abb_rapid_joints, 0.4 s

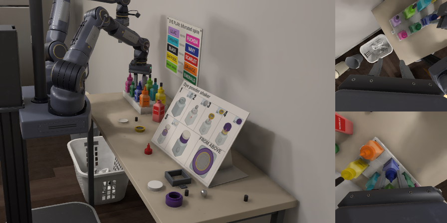R joints -58 73 -40 67 25 63 152, 485 137 956, 0 0 -100, -79 62 0, 31. L joints 22 18 11 77 -23 82 -44, 464 398 1152, -1 0 -100, -58 -82 0, 49. Torso joints 582. Base. Camera -195 -1739 1582, 39 85 -36, 92 -39 6
T_ROB_R: MoveAbsJ [-58.3,72.5,-40.0,66.9,25.3,62.7,152.4], vmax, fine, tool0;
T_ROB_R: g_MoveTo 30.6;
T_ROB_L: MoveAbsJ [22.3,18.2,11.4,76.9,-23.5,81.9,-44.1], vmax, fine, tool0;
T_ROB_L: g_MoveTo 48.8;
Set_torso [582.4];
Set_base [0.0,0.0,0.0];

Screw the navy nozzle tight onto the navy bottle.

T_ROB_R: MoveAbsJ [-58.4,72.7,-40.1,67.0,25.4,62.6,153.1], vmax, fine, tool0;
T_ROB_R: g_MoveTo 48.7;
